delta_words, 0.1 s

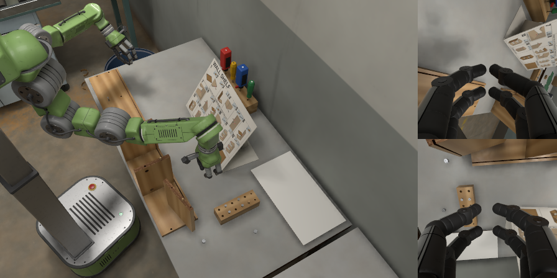R -2 1108 648, 2 100 4, -44 -3 90, 15, tips 18 -15 147, 18 15 147, -18 15 146, -18 -15 147. L -366 1187 1290, 57 74 -35, 64 -67 -39, 3, tips 19 10 147, 18 -10 147, -18 -9 146, -18 10 147. Base. Camera 1389, 0 82 57, 100 0 0

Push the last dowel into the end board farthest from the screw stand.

R right 1 down 1 open 1t500499500i500501500m500500500r500500500 L right 0 B510454500
